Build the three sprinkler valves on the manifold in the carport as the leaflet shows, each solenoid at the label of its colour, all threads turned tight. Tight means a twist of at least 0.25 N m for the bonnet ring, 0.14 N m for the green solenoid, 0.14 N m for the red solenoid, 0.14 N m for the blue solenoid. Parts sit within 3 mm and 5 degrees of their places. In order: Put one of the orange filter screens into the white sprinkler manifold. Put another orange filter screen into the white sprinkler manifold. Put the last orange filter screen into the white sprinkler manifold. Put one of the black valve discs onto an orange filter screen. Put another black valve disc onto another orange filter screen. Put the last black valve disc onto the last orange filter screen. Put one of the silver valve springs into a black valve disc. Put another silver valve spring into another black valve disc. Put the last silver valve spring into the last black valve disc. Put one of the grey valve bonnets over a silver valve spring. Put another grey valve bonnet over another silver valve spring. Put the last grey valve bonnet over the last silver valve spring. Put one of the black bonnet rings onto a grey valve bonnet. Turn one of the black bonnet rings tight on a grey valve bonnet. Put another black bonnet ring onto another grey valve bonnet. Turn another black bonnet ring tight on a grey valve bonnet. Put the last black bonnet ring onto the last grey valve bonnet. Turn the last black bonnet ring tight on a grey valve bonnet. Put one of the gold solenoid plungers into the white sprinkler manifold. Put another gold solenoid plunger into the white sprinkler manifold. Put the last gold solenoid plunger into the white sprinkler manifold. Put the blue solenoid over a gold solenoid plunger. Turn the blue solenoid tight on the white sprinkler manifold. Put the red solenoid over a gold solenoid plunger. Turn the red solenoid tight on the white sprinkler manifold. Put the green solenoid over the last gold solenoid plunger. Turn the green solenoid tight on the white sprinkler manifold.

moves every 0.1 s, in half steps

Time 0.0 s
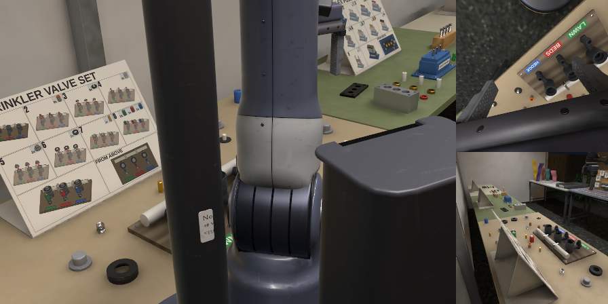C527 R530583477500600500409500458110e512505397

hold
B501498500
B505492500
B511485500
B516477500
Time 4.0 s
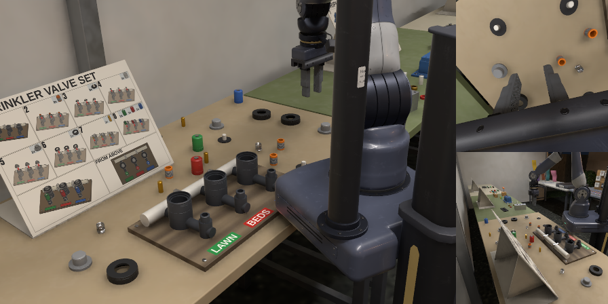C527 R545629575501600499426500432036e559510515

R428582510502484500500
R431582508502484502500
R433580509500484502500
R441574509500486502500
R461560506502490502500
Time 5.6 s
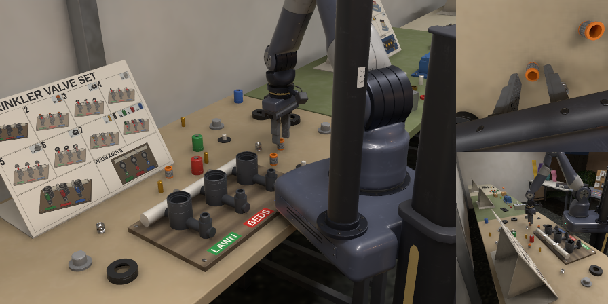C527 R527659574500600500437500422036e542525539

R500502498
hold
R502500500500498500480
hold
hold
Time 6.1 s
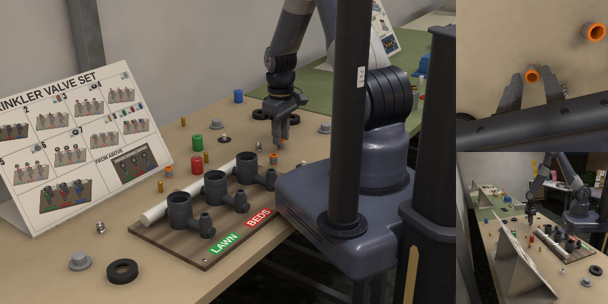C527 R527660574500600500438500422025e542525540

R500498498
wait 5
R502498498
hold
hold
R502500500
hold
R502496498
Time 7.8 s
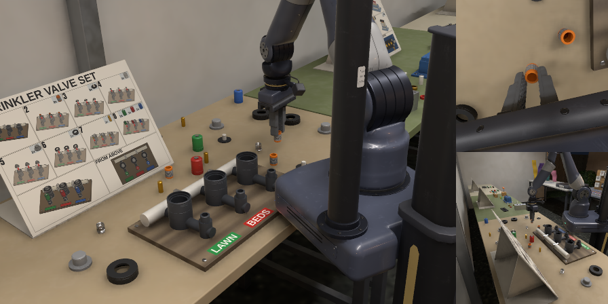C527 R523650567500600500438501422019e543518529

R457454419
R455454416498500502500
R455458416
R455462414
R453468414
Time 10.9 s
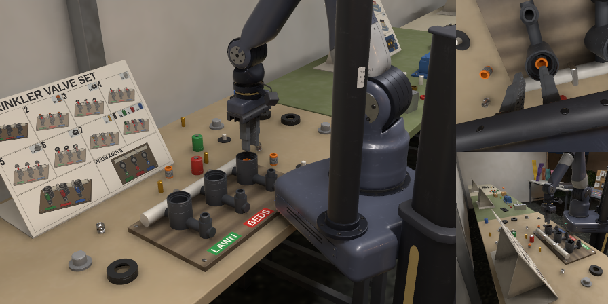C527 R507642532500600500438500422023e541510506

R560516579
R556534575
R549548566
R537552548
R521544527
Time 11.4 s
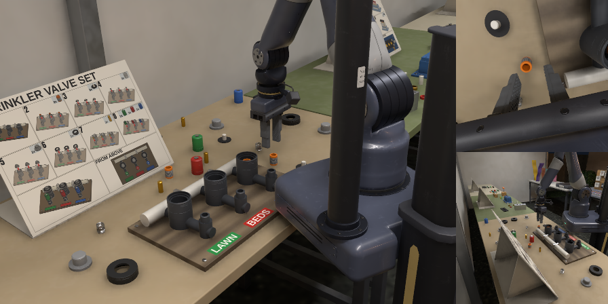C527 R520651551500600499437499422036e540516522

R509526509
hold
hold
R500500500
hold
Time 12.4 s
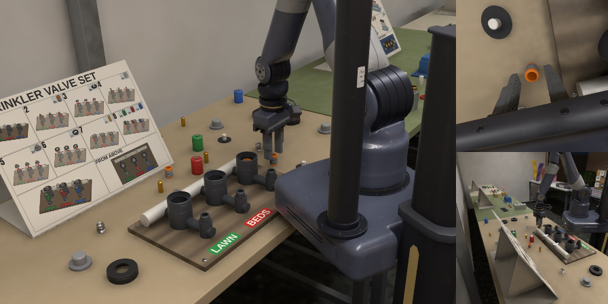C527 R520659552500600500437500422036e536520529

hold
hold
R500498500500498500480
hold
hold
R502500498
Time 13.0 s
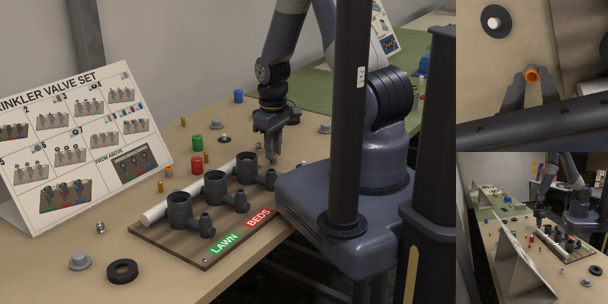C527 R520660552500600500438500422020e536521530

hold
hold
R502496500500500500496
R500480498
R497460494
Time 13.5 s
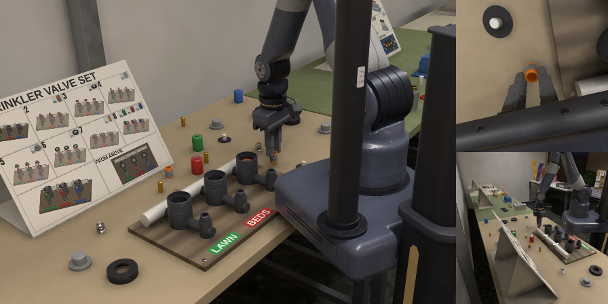C527 R520657551500600500438500422019e537520528

R486440480
R476426465
R465422454
R458428445
R449450434
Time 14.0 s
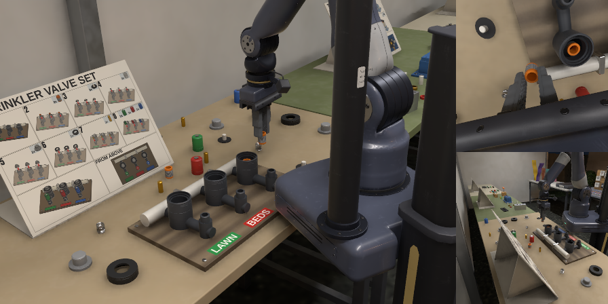C527 R511638540500600500438501422019e544510508

R442472425
R436488420
R435492418
R437496418
R437496418
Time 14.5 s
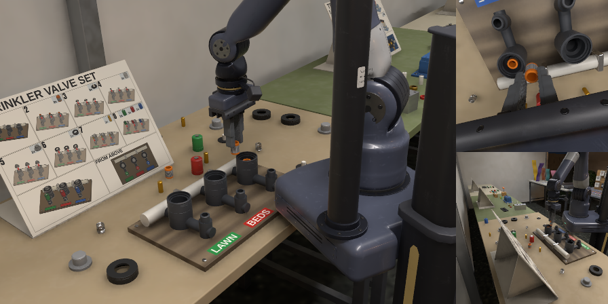C527 R495635518501600500438501422019e542508498

R440498423
R447502430
R463512454
R481520476
R493514491
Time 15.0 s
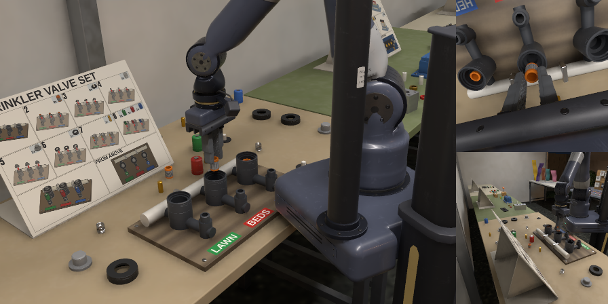C527 R485637505501600500438500421019e534510494

R500506498500502502500
hold
hold
R502508502
R504520502
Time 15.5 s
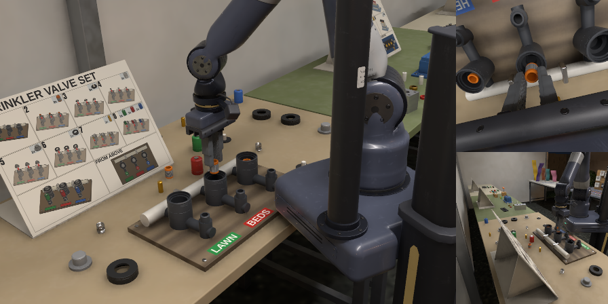C527 R485639505500600500437500422019e533511494

R504530502
R502534500
R502528500
R502518500
R502512500
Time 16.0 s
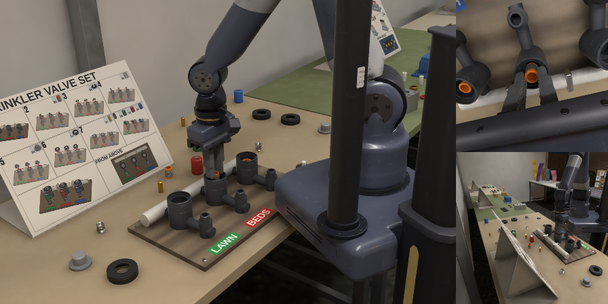C527 R485646505500600500437500422019e526514496

R502510500
hold
hold
R502500500
hold
R502500500500500500510
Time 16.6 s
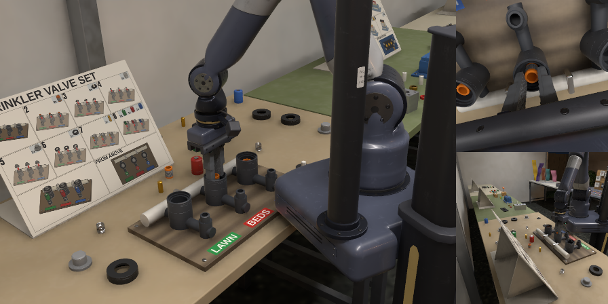C527 R485647505500600500437500422020e525514496

R502498500500500500504
R502496500
R500478502
R493462511
R470468537
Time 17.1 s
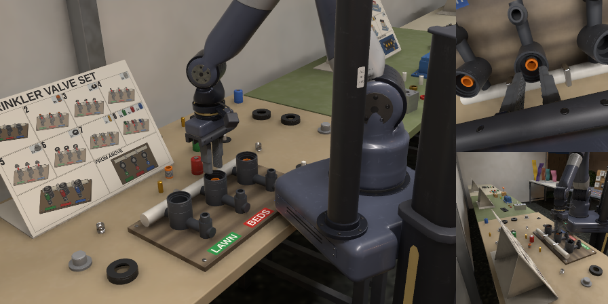C527 R483642507500600500437500422023e528513496

R448490565500500500513
R437508579
R435516581
R435524579
R437528577
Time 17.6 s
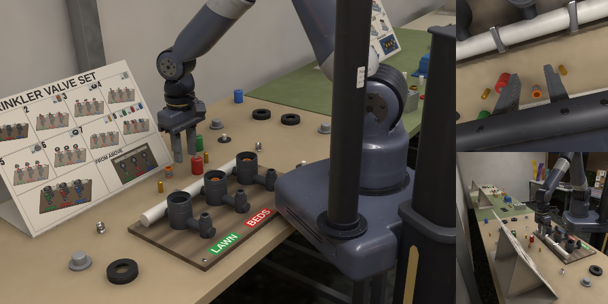C527 R465646528500600500438500422036e517521506

R439532574
R444534568
R465532544
R485526523
R495516508
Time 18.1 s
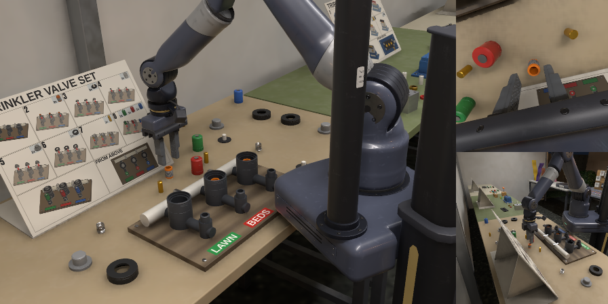C527 R454654540500600500438500422036e506533516

hold
hold
hold
hold
R500510498
R498522498
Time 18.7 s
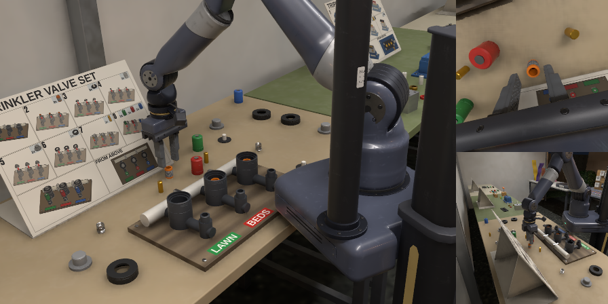C527 R454657540500600500437500422036e505534516

R498524498
R500516500
R502508500
hold
hold
R502498498500500500480
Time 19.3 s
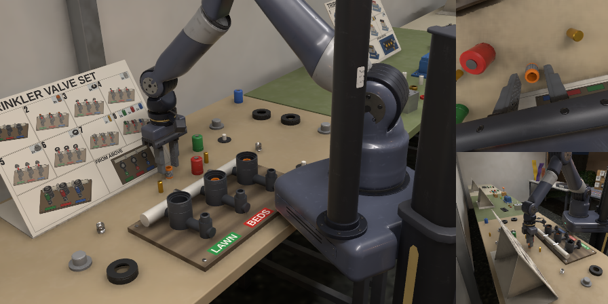C527 R453660540500600500437500422036e503536517

hold
R502498500
hold
R502494500
R502476496
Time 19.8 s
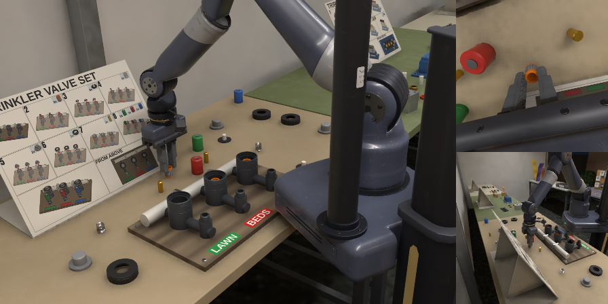C527 R453659540500600500438500422019e503536517

R506456487500500500497
R511446457500498500497
R516444427500498500497
R520450408500500500497
R523456400500502500497
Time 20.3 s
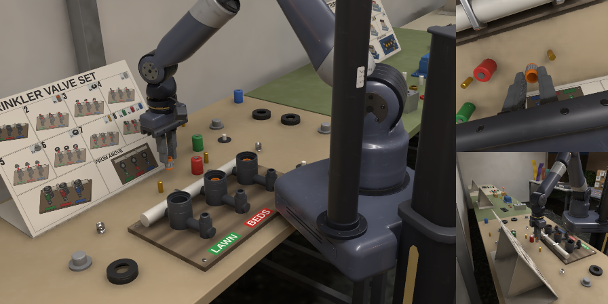C527 R456646526500600500438500421019e511525506

R523462398500500500497
R523462398498500500497
R523466398498500500497
R524468396498500500497
R523476398498500500497
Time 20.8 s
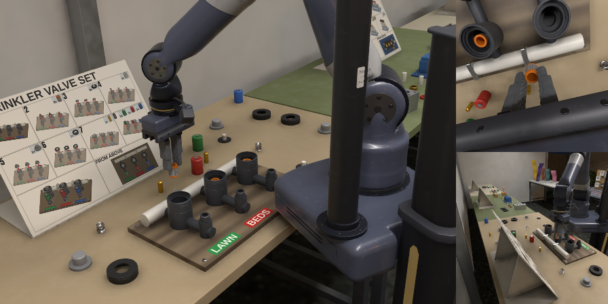C527 R463637498500600500438500422019e521516492

R523486406498500500497
R515504435500500500497
R508516465500500500497
R504514486498500500500
R502504496498500500497
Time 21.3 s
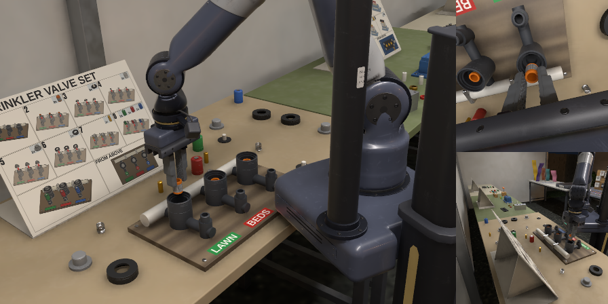C527 R467637483500600500438500422019e523515485

R502500500500500500497
R502498500500500500497
R502500500500500500497
R502508502500500500497
R502520504500500500497
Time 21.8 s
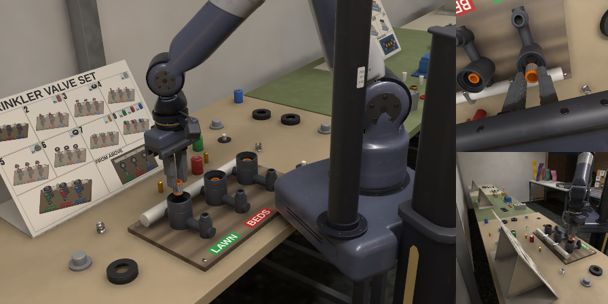C527 R467638483500600500438500422019e522515485

R502530504500500500497
R502532502500500502497
R502526500500500502497
R502518500500500500497
R502512500500500500497
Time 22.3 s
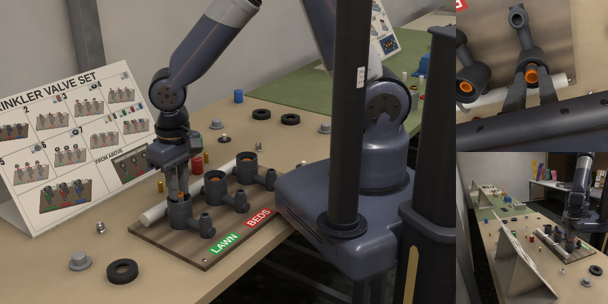C527 R467646483500600500438500422019e517518485

R502510500500500500497
R502506500500500500497
R500500500500500500497
R500498500500500500497
R502498500500500500497
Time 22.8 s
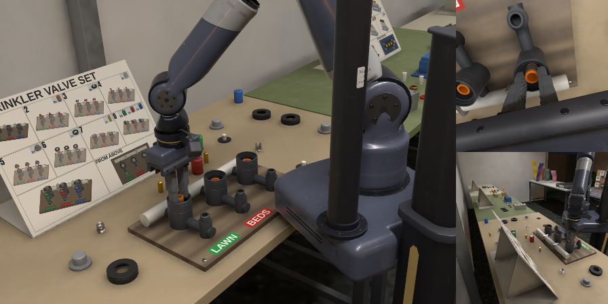C527 R467647483500600500438500422019e515519485

R502498500500500500497
R502498500500500502497
R502500500500500502504
hold
R504488502
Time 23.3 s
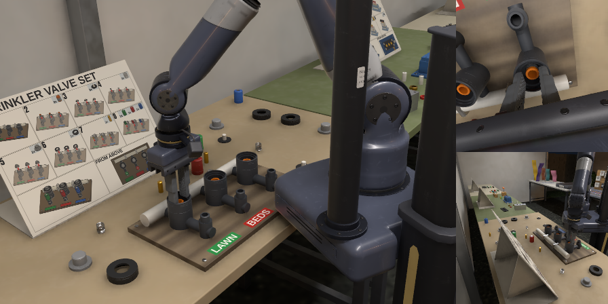C527 R467647483500600500438500422023e516519485

R506468505
R524462519
R550472540
R572488558500500498507
R579498565
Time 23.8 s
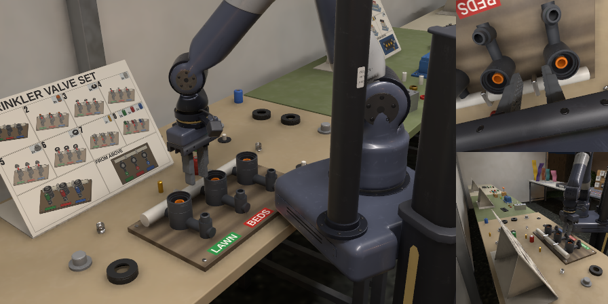C527 R478641493500600500438500422030e526513489

R581502567
R581502567500500500500
R585502568
R585502568
R583502568
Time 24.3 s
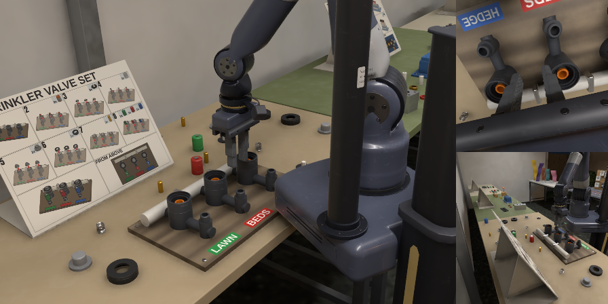C527 R500641511500600499438499422030e538509496

R583504570
R583504570
R583502568
R585504568
R583508568
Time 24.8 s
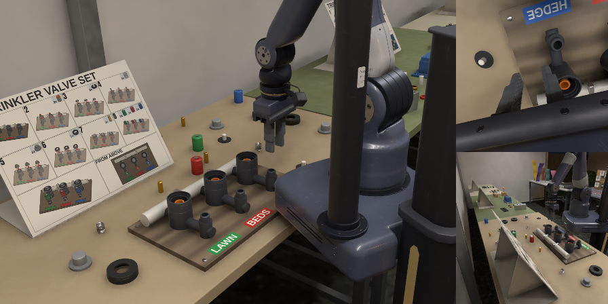C527 R522642530499600499438499422030e548508503

R583512568
R583516570
R583518570
R583518568
R583518568502500498493
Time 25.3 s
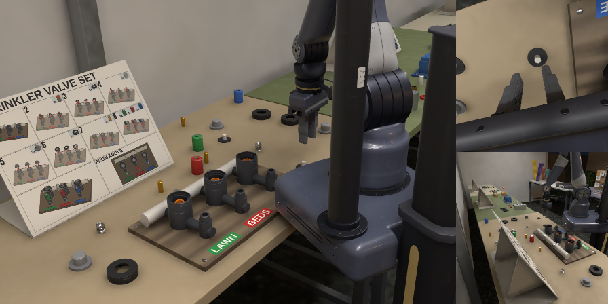C527 R543647548499600499438499422029e554510516

R583518570
R583518568
R585518568
R579518565
R575520563
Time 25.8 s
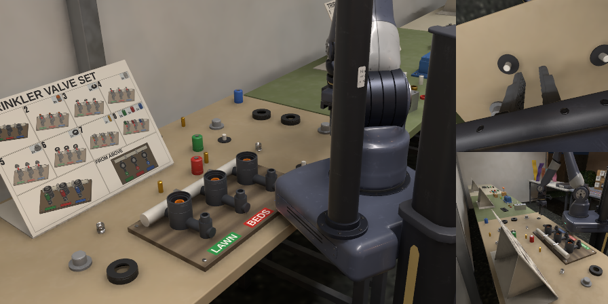C527 R565652567499600500438499422023e564516530

R559522549500500498507
R535526530
R515522514
R506510505
hold
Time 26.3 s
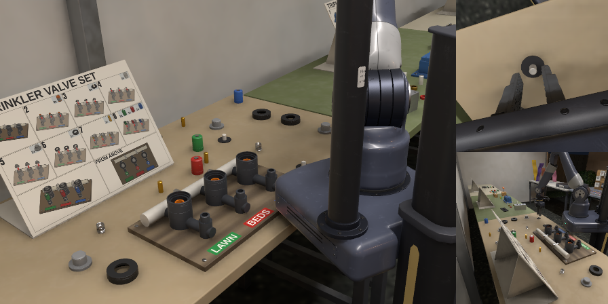C527 R571657572499600499438499422030e569521538

hold
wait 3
R498510500
R496522500
R496526500
R498526500
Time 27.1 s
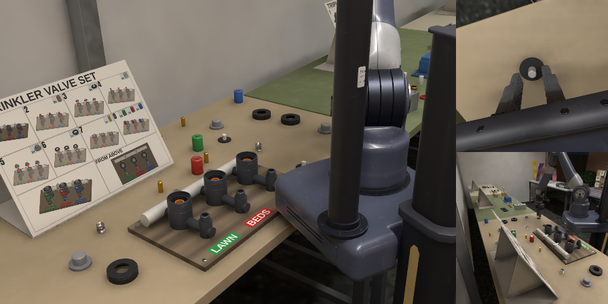C527 R571661572500600499438499422030e569523541

R500522500
R500516500
R500508500
hold
hold
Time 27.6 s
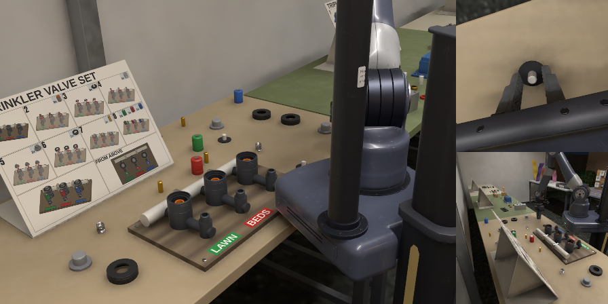C527 R571664573500600500438499422030e569526545

R500498498500500500476
hold
hold
hold
hold
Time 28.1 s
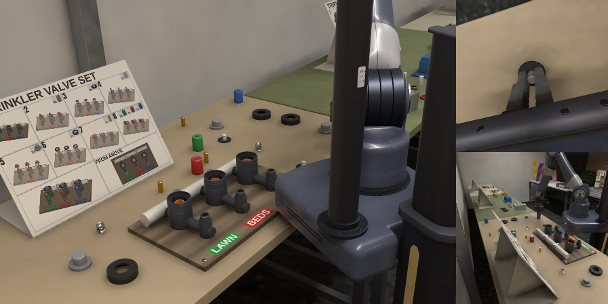C527 R571664573500600500438499422011e569526545

hold
R500496498
R498478498
R491460493
R462456476
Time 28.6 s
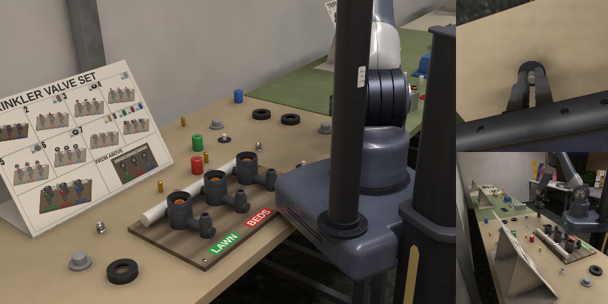C527 R569658571500600500438500422011e568523541

R432462456
R417468446
R414470444
R412472444
R412474442
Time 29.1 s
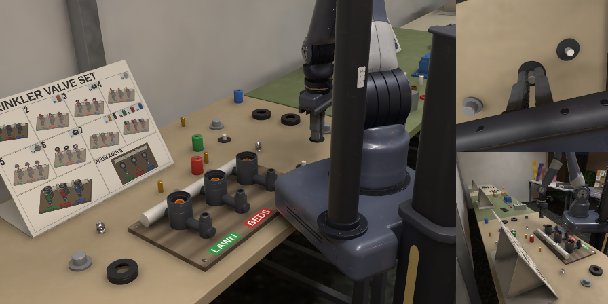C527 R546650556500600500438500422011e556514526

R412474442
R412472442
R410472442
R412472442
R412474444
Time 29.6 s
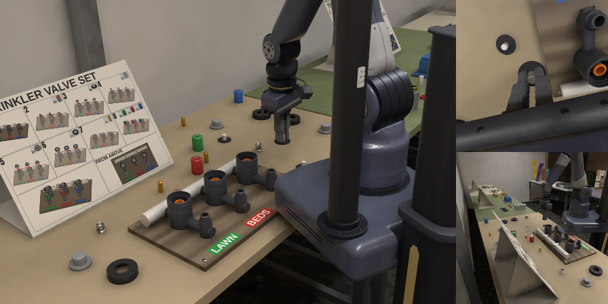C527 R523643540501600500438501422011e548510510

R412476444
R414478444
R423484449
R445498466
R470512483
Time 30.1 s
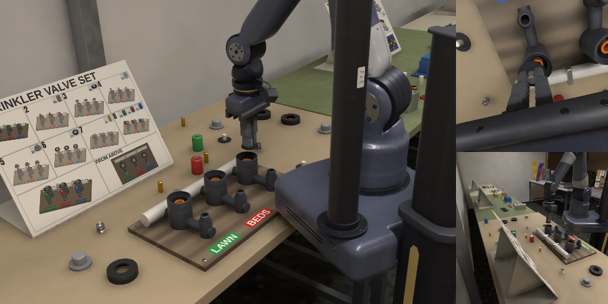C527 R504640528500600500438500422011e542509502

R487512494
R496506498
hold
hold
R502508500
R502518498
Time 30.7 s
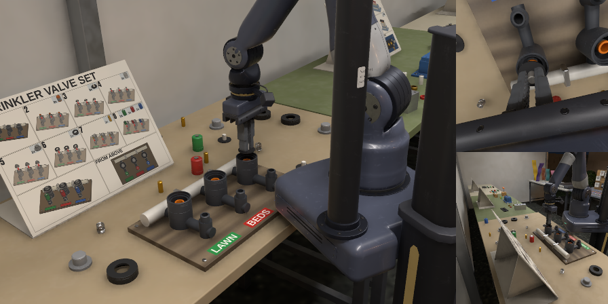C527 R503642527500600500438500422011e539510504

R500520498
R500518500
R502514500
R502510500
hold
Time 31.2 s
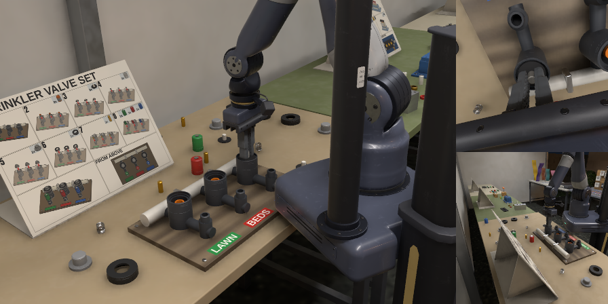C527 R503646527500600500438500422011e535512506

hold
hold
R502500500
R502502500500500500510
R502502500500500500505
R502496500
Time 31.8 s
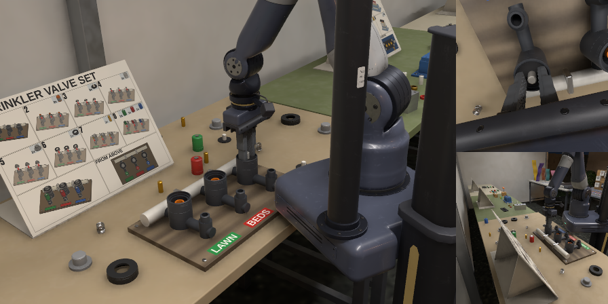C527 R503647527500600500438500422016e534512507

R502478498
R506462501
R532462516
R563472531500500500514
R582496539
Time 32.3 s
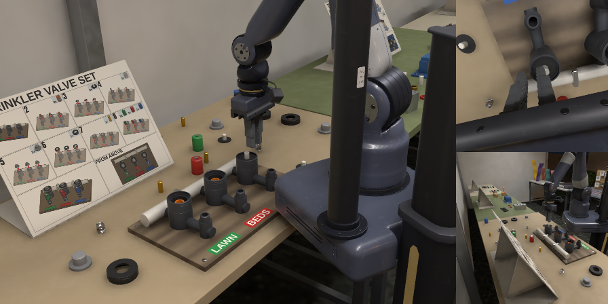C527 R510639530500600500438500422019e544509503

R590520542
R590540542
R586548542
R582554539
R575552535
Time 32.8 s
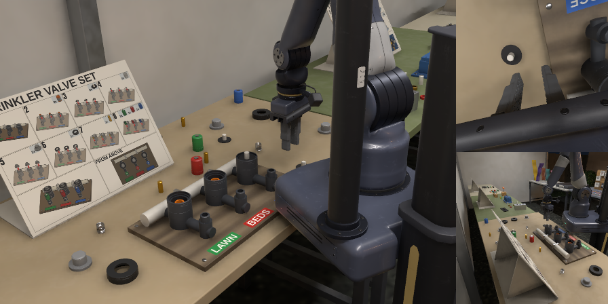C527 R532649542499600499438499422030e548511516

R550546522
R525534511
R510518503
R504506500
hold
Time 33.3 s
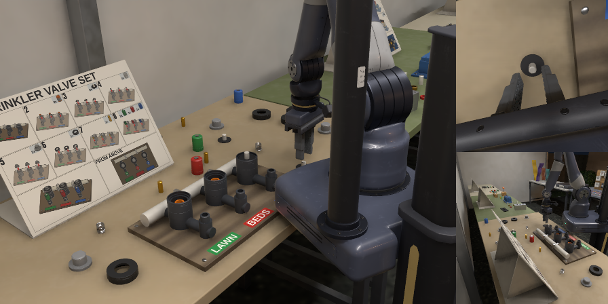C527 R539657545500600500438500422030e548516527

hold
R500512498
R500522498
R500528500
R502526500
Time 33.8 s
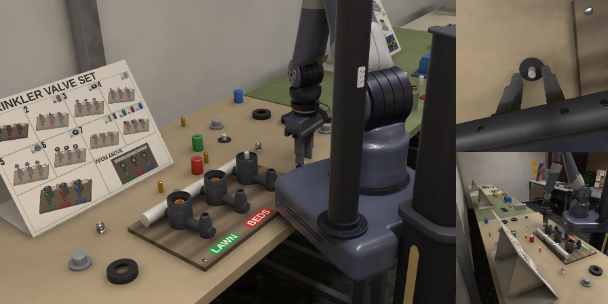C527 R539661545500600500438500422030e545519531

R502522500
R500514500
R500508498
hold
hold
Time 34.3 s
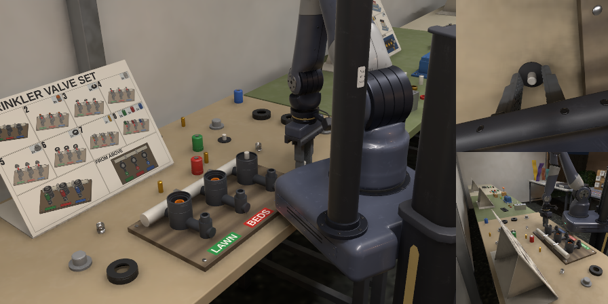C527 R539664545500600500438500422030e544522535

R502498500500500500477
hold
hold
hold
hold
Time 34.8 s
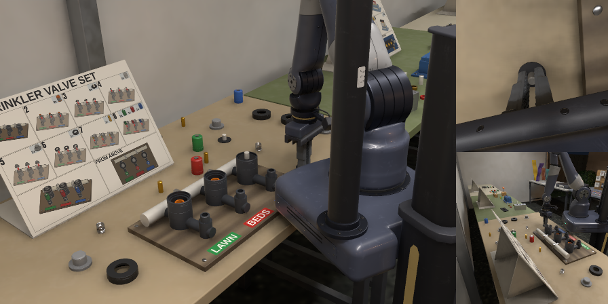C527 R539664545500600500438500422011e544522535

hold
R500496498
R498478498
R493456493
R470440477
R448432462
